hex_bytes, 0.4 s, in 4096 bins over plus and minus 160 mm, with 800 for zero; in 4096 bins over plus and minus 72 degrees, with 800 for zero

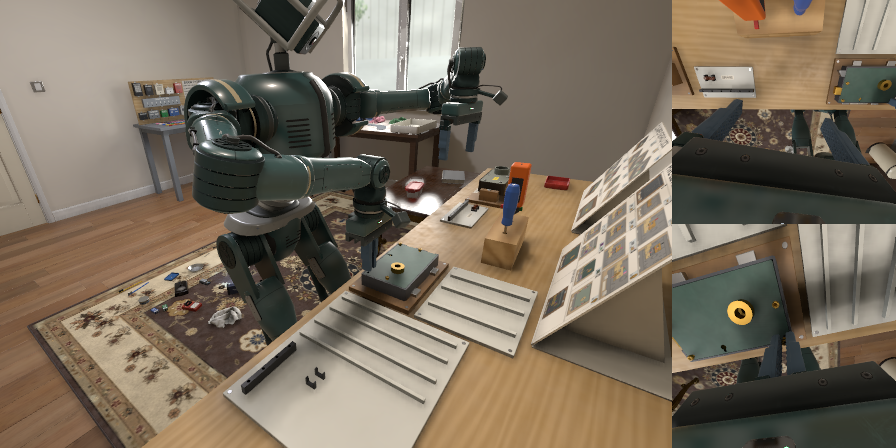R 60 396 649, 0 100 0, -61 0 -79, 8. L 307 209 883, -1 100 1, -77 0 -64, 110. Base. Camera 454, -1 42 91, 100 3 0

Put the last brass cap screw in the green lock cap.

8017FD865800800800FFF800800800800800800000800800800
